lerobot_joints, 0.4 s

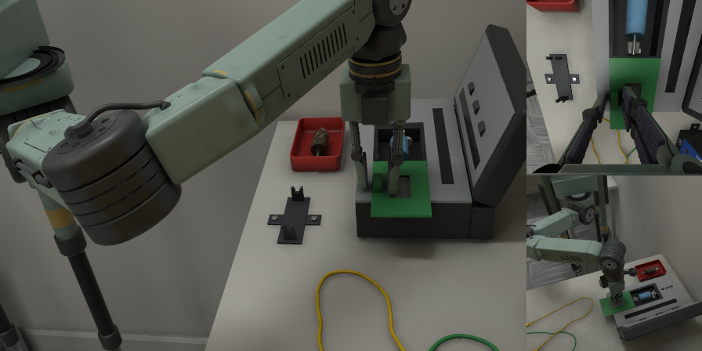R joints 52 104 -77 106 -73 99 -33, 690 27 94, 0 0 -100, 100 0 0, 26. Torso joints 522. Camera 710 -659 544, -21 82 -54, 98 17 -12
{"j1.pos": 51.7, "j2.pos": 104.0, "j3.pos": -76.7, "j4.pos": 105.8, "j5.pos": -72.8, "j6.pos": 98.6, "j7.pos": -33.2, "grip.pos": 22, "t1.pos": 522.5}

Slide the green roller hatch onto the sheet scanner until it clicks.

{"j1.pos": 51.7, "j2.pos": 103.9, "j3.pos": -76.8, "j4.pos": 105.6, "j5.pos": -72.9, "j6.pos": 98.6, "j7.pos": -33.2, "grip.pos": 0, "t1.pos": 522.5}
